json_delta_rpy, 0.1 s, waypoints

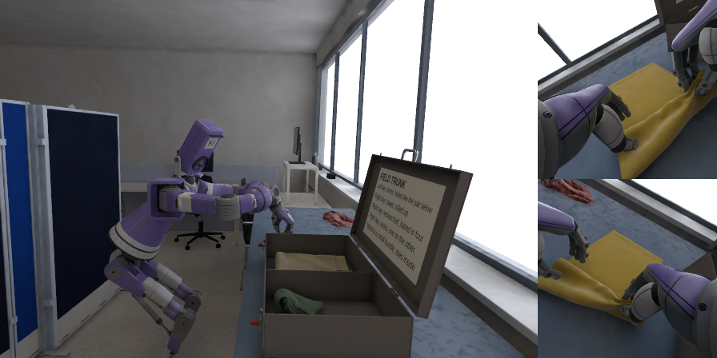R 581 -73 72, -22 17 -96, 97 9 -20, 5, tips 15 39 123, 21 59 125, 5 58 125, -13 54 122. L 592 71 66, 2 -17 -98, -100 9 -3, 42, tips 14 -19 124, 21 -75 126, 4 -76 125, -13 -76 122. Base. Camera 475 -1727 543, 2 99 -12, 100 -2 3

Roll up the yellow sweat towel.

{"right": {"position": {"x": 0.0, "y": -0.2, "z": -0.2}, "rotation": {"roll": 0.0, "pitch": -0.8, "yaw": 0.0}, "grip": 0.00, "thumb": {"thumb_x": 0.9, "thumb_y": 10.1, "thumb_z": -3.5}, "index": {"index_x": -0.4, "index_y": -6.8, "index_z": -2.1}, "middle": {"middle_x": 0.0, "middle_y": -4.0, "middle_z": -1.0}, "ring": {"ring_x": 0.0, "ring_y": -0.1, "ring_z": -0.1}}, "left": {"position": {"x": 2.2, "y": 0.1, "z": -1.7}, "rotation": {"roll": 0.0, "pitch": -0.7, "yaw": 0.0}, "grip": 0.50, "thumb": {"thumb_x": 0.5, "thumb_y": 4.2, "thumb_z": 0.0}, "index": {"index_x": 0.1, "index_y": -4.2, "index_z": 0.0}, "middle": {"middle_x": 0.0, "middle_y": -4.2, "middle_z": 0.0}, "ring": {"ring_x": 0.0, "ring_y": -4.2, "ring_z": 0.0}}, "base": {"forward": -0.3, "left": 0.4, "turn_left": 0.0}}
